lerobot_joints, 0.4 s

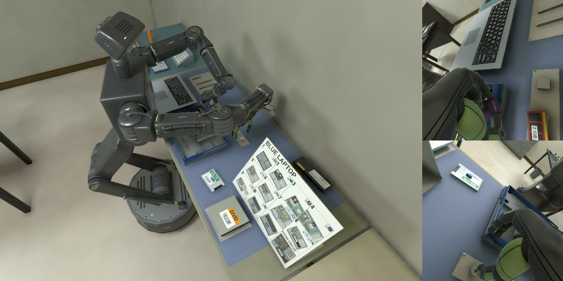R joints 93 13 -103 54 116 -115 -153, 493 -144 896, 0 0 -100, -96 -26 0, 56, tips 15 11 124, 24 82 126, 6 83 125, -10 40 66, -22 39 60. L joints 102 16 -118 92 -59 96 30, 379 118 860, -1 -1 -100, 79 -61 0, 18, tips 17 -24 107, 17 -69 109, 6 -44 66, -10 -41 59, -21 -41 54. Torso joints 366. Base. Camera 225 -848 1737, 10 63 -77, 98 -19 -2
{"right_j1.pos": 92.6, "right_j2.pos": 13.3, "right_j3.pos": -103.2, "right_j4.pos": 54.4, "right_j5.pos": 115.6, "right_j6.pos": -114.9, "right_j7.pos": -152.8, "right_grip.pos": 59, "right_thumb_x.pos": 15.0, "right_thumb_y.pos": 11.2, "right_thumb_z.pos": 124.4, "right_index_x.pos": 23.8, "right_index_y.pos": 82.3, "right_index_z.pos": 125.7, "right_middle_x.pos": 6.4, "right_middle_y.pos": 82.7, "right_middle_z.pos": 125.1, "right_ring_x.pos": -10.2, "right_ring_y.pos": 40.1, "right_ring_z.pos": 65.7, "right_little_x.pos": -21.8, "right_little_y.pos": 39.0, "right_little_z.pos": 59.7, "left_j1.pos": 101.7, "left_j2.pos": 16.1, "left_j3.pos": -118.4, "left_j4.pos": 92.3, "left_j5.pos": -58.8, "left_j6.pos": 96.4, "left_j7.pos": 29.9, "left_grip.pos": 18, "left_thumb_x.pos": 17.0, "left_thumb_y.pos": -23.5, "left_thumb_z.pos": 106.8, "left_index_x.pos": 16.9, "left_index_y.pos": -68.6, "left_index_z.pos": 108.5, "left_middle_x.pos": 6.2, "left_middle_y.pos": -43.7, "left_middle_z.pos": 66.0, "left_ring_x.pos": -9.5, "left_ring_y.pos": -41.1, "left_ring_z.pos": 59.1, "left_little_x.pos": -21.5, "left_little_y.pos": -40.6, "left_little_z.pos": 53.9, "t1.pos": 365.6, "forward.pos": 0.0, "left.pos": 0.0, "turn_left.pos": 0.0}

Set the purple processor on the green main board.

{"right_j1.pos": 92.6, "right_j2.pos": 13.3, "right_j3.pos": -103.2, "right_j4.pos": 54.4, "right_j5.pos": 115.6, "right_j6.pos": -114.9, "right_j7.pos": -152.9, "right_grip.pos": 59, "right_thumb_x.pos": 14.9, "right_thumb_y.pos": 10.9, "right_thumb_z.pos": 124.4, "right_index_x.pos": 23.6, "right_index_y.pos": 82.9, "right_index_z.pos": 125.8, "right_middle_x.pos": 6.4, "right_middle_y.pos": 82.7, "right_middle_z.pos": 125.6, "right_ring_x.pos": -10.3, "right_ring_y.pos": 39.8, "right_ring_z.pos": 64.8, "right_little_x.pos": -21.5, "right_little_y.pos": 38.9, "right_little_z.pos": 59.7, "left_j1.pos": 101.4, "left_j2.pos": 7.5, "left_j3.pos": -116.3, "left_j4.pos": 94.0, "left_j5.pos": -62.6, "left_j6.pos": 98.1, "left_j7.pos": 24.8, "left_grip.pos": 3, "left_thumb_x.pos": 16.6, "left_thumb_y.pos": -25.8, "left_thumb_z.pos": 106.1, "left_index_x.pos": 17.9, "left_index_y.pos": -63.6, "left_index_z.pos": 106.5, "left_middle_x.pos": 6.2, "left_middle_y.pos": -43.7, "left_middle_z.pos": 65.9, "left_ring_x.pos": -10.5, "left_ring_y.pos": -42.1, "left_ring_z.pos": 59.1, "left_little_x.pos": -21.2, "left_little_y.pos": -40.6, "left_little_z.pos": 54.0, "t1.pos": 365.6, "forward.pos": -0.2, "left.pos": 0.0, "turn_left.pos": 0.0}
